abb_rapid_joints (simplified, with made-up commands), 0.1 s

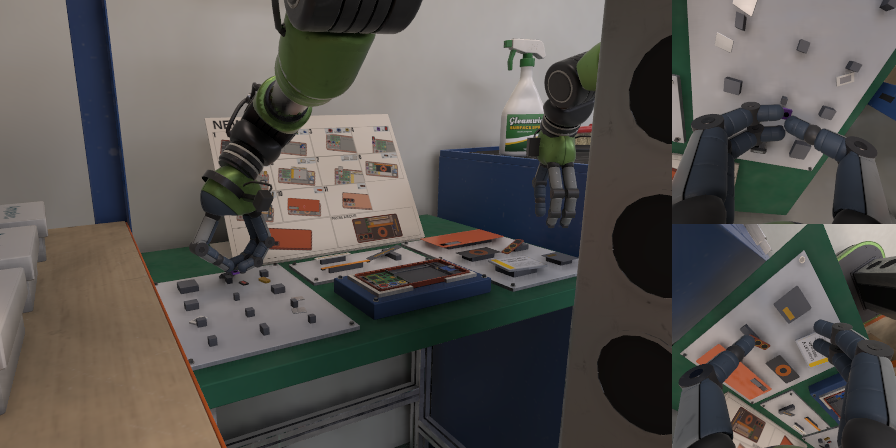R joints 13 -32 109 -17 -40 -153, 298 -291 87, 0 0 -100, -87 50 0, 65, tips 0 -42 146, 12 40 147, -12 40 147. L joints -8 -4 79 -39 -93 -65, 393 253 42, -2 5 -100, -22 97 5, 0, tips 0 9 130, 12 -9 132, -12 -5 130. Torso joints 824. Base. Camera -282 428 271, 87 -44 -23, -46 -89 -2
T_ROB_R: MoveAbsJ [12.8,-31.9,109.3,-17.3,-39.8,-153.1], v10, fine, tool0;
T_ROB_R: g_MoveTo 64.9;
T_ROB_R: Set_thumb [0.0,-41.8,145.6];
T_ROB_R: Set_index [11.5,40.3,146.7];
T_ROB_R: Set_middle [-11.5,40.2,146.7];
T_ROB_L: MoveAbsJ [-8.1,-3.8,79.4,-39.5,-93.2,-65.1], v10, fine, tool0;
T_ROB_L: g_MoveTo 0.0;
T_ROB_L: Set_thumb [0.0,9.1,129.6];
T_ROB_L: Set_index [11.5,-8.9,131.5];
T_ROB_L: Set_middle [-11.5,-5.3,129.6];
Set_torso [824.2];
Set_base [0.0,0.0,0.0];

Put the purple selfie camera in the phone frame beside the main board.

T_ROB_R: MoveAbsJ [12.8,-31.9,109.3,-17.2,-39.8,-153.2], v10, fine, tool0;
T_ROB_R: g_MoveTo 65.3;
T_ROB_R: Set_thumb [0.0,-42.1,145.6];
T_ROB_R: Set_index [11.5,40.1,146.7];
T_ROB_R: Set_middle [-11.5,40.4,146.4];
T_ROB_L: MoveAbsJ [-12.9,-5.5,82.8,-38.1,-97.4,-62.5], v200, fine, tool0;
T_ROB_L: g_MoveTo 0.6;
T_ROB_L: Set_thumb [0.0,7.0,127.7];
T_ROB_L: Set_index [11.5,-4.6,129.4];
T_ROB_L: Set_middle [-11.5,-5.8,129.5];
